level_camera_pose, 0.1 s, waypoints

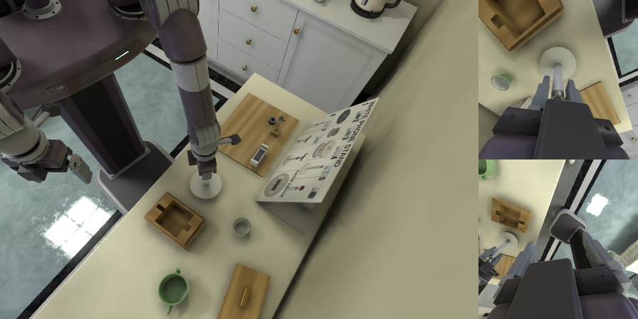R -340 600 245, 1 100 0, -100 1 -1, 94. L -30 765 348, 0 100 0, -23 0 97, 34. Base. Camera 1694, 8 89 45, 100 -9 0
R415650311501600500400501499094 L492691337500600500477500597034 B500500500

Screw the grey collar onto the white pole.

R415650311500600500400500498094 L492690337500600500477500597034
